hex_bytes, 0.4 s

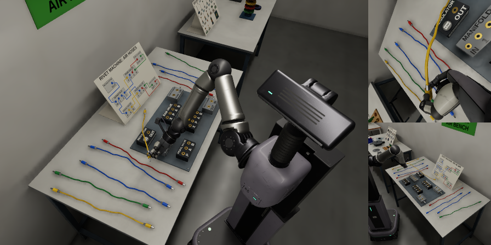R -124 957 618, -66 13 -74, -15 94 30, 3, tips 14 26 90, 16 46 92, 5 38 52, -9 36 46. Base. Camera 1118, 3 76 65, 100 -4 0

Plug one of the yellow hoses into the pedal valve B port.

7C18D35B98326A938DFFF800800800800800800800800800800800800800800800
